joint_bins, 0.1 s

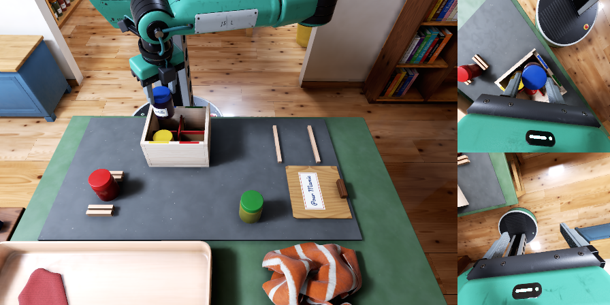R joints 122 65 -86 122 -60 110 -117, 405 -305 360, 0 0 -100, 0 -100 0, 110. L joints 94 41 -88 108 105 -90 -69, 519 134 183, -14 -13 -98, -68 73 0, 53. Torso joints 538. Camera 1045 309 624, -61 0 -79, -2 100 1

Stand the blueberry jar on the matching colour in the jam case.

128 128 128 128 128 128 128 255 124 128 126 129 123 131 128 101 128
